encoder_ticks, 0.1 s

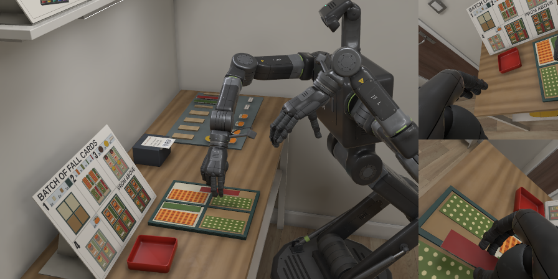R joints 102 -6 -109 65 102 -38 4, 520 197 875, 0 0 -100, 42 91 0, 23, tips 15 25 125, 24 63 125, 7 64 125, -10 43 56, -22 41 51. L joints 120 84 -63 110 94 -104 26, 361 423 1167, 0 0 -100, -100 0 0, 96, tips 15 12 123, 21 -106 124, 4 -106 125, -13 -107 122, -28 -104 102. Torso joints 234. Base. Camera 742 1433 1725, -14 -87 -47, -99 17 -3
3213,1984,808,2790,3214,1615,2099,23,15,25,125,24,63,125,7,64,125,-10,43,56,-22,41,51,3416,3000,1327,3297,3113,864,2346,96,15,12,123,21,-106,124,4,-106,125,-13,-107,122,-28,-104,102,234,0,0,2048

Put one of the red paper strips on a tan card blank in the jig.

3161,1924,869,2737,3120,1575,2140,8,16,38,122,23,58,124,6,59,123,-10,43,55,-21,41,51,3416,2999,1328,3297,3113,864,2347,96,15,12,123,21,-106,124,4,-106,125,-13,-107,122,-28,-104,102,234,0,0,2048
